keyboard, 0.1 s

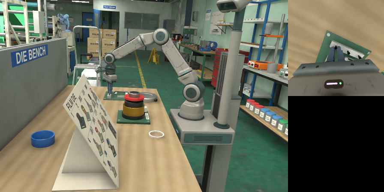R -204 428 1529, 0 100 0, -55 0 83, 8. Base. Camera 471, 2 28 96, 100 -6 0

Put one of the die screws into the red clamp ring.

> r9 x8
